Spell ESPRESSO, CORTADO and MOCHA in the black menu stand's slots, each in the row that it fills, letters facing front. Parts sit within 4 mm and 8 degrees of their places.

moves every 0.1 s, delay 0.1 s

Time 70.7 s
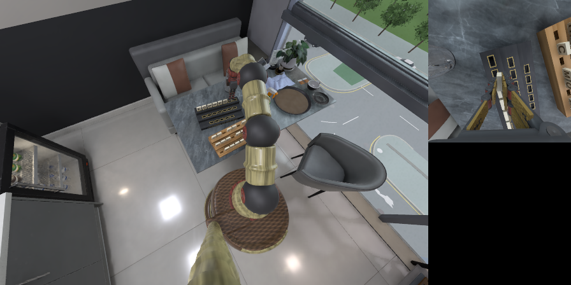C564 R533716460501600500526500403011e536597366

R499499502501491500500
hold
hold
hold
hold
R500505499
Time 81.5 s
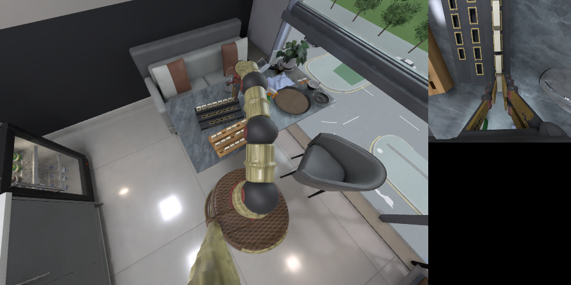C564 R543725465501600500466500594011e541609371

R499499498500500500508
hold
hold
hold
hold
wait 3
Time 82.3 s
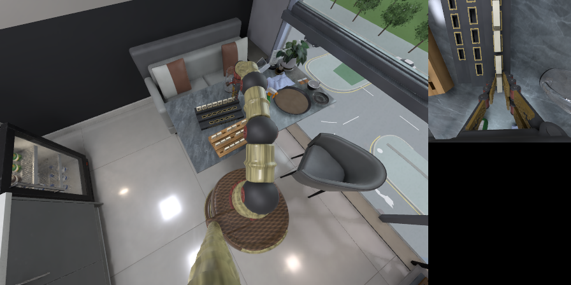C564 R543725465501600500466500594019e541609370

hold
hold
R500496499
R500492499
R499484499
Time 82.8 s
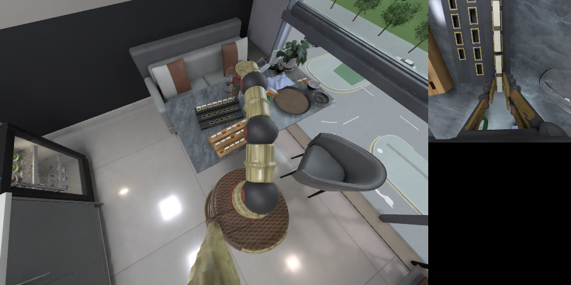C564 R543724465501600500466500594019e541608370

R499477498
R500475495
R502477490
R506485477500498500500
R509492464500497500500
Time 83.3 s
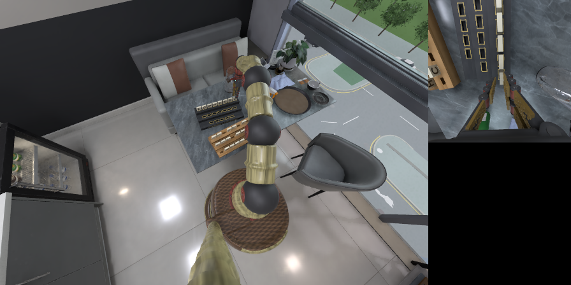C564 R544715461501600501465499594019e542597366

R512497452500496500500
R513497447500495500500
R514498444499495500500
R515499443499495500500
R515502444499495500500
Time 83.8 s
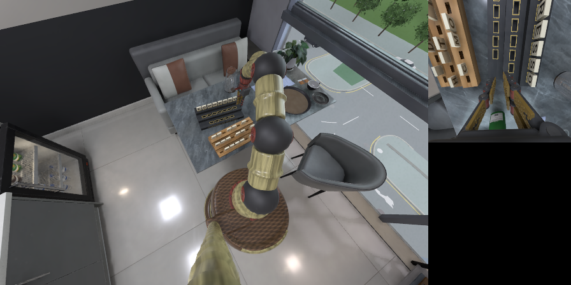C564 R551714435500600501458499591019e546577354

R514504445499495500500
R513508450498495500500
R511510457499496500500
R506510471499497500500
R503507484
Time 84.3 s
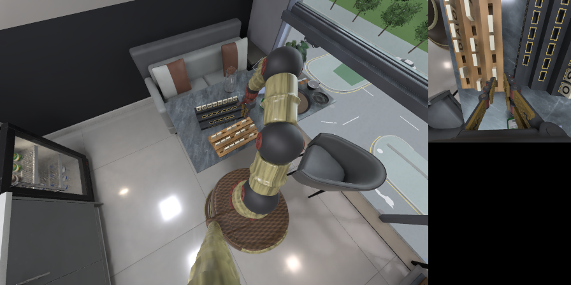C564 R557719413500600501451499587019e549569346

R501504494
R500502498
hold
hold
hold
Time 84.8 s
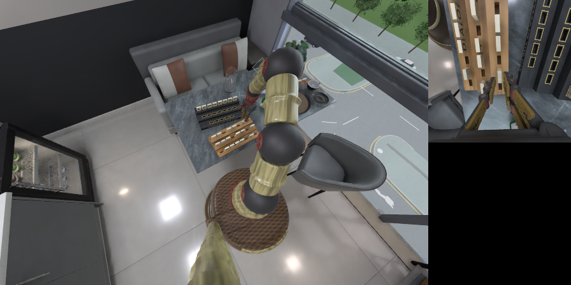C564 R558721412500600500450500587019e550570346

R499507499
R500517499
R500523498
R500521499500500500490
R499515499
R499509498
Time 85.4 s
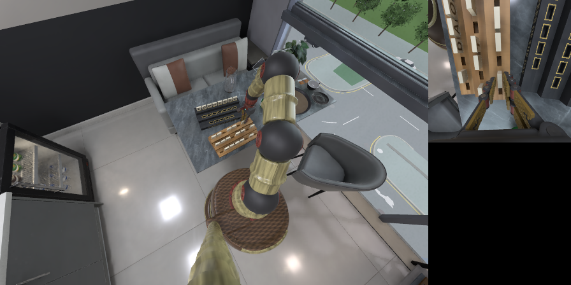C564 R558731412500600499450500587019e550577351

R499503499
hold
hold
hold
R500499499501500500497
hold
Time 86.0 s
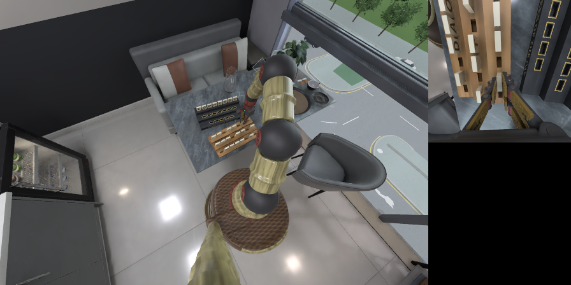C564 R557732412500600500450500587011e550578351

hold
R500497499
R499494499
R499487499500499499500
R497480499500496499500
